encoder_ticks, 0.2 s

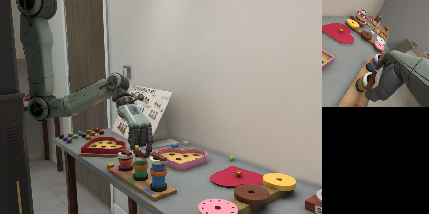R joints 66 -6 120 -24 -85 35, 192 -416 925, -2 0 -100, -26 -97 0, 51, tips 20 8 149, 20 104 150, 8 52 89, -13 48 80. Torso joints 745. Base. Camera -574 -1113 1262, 78 61 -17, 62 -79 -1
2798,1977,3416,1780,1084,2443,51,20,8,149,20,104,150,8,52,89,-13,48,80,745,0,0,2048

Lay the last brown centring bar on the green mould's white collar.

2815,1978,3460,1791,1048,2411,64,20,-3,149,20,114,150,8,52,89,-13,48,80,745,0,0,2048
